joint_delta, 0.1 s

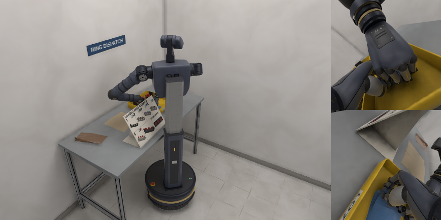R joints 65 5 -117 85 79 -40 -53, 346 86 30, 28 -8 -96, -66 71 -25, 0, tips 15 41 123, 21 55 125, 5 54 125, -13 55 122, -29 57 110. L joints 18 53 -69 105 15 -16 29, 394 138 29, 15 -18 -97, -67 71 -23, 0, tips 15 -41 123, 21 -56 125, 4 -56 125, -13 -56 122, -29 -57 110. Torso joints 883. Base. Camera -1686 370 1246, 84 -16 -51, -19 -98 0

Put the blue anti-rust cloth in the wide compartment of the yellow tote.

R500500500500501500500529t501483502i500514501m499516500r500515500l501514499 L500500500500500501500530t500518502i500487500m500486500r501489500l501488500 B500500500
